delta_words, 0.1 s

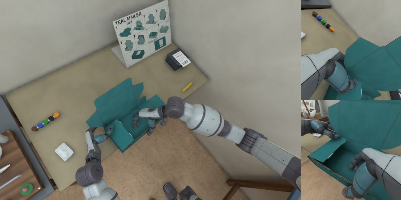R 106 916 237, -11 88 -47, -80 20 56, 67, tips 22 11 153, 30 99 154, 8 99 152. L -80 864 230, 62 29 73, 78 -39 -50, 39, tips 25 -37 151, 30 -98 155, 6 -95 153. Base. Camera 950, 15 90 41, 99 -16 0

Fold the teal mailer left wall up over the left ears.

R right 3 down 13 near 3 tipnear 2 tipright 2 close 1t499503500i500499500m498501502 L right 3 down 9 away 2 tipaway 1 ccw 4 tipleft 5 close 16t498489498i500505499m500508500 B500500500
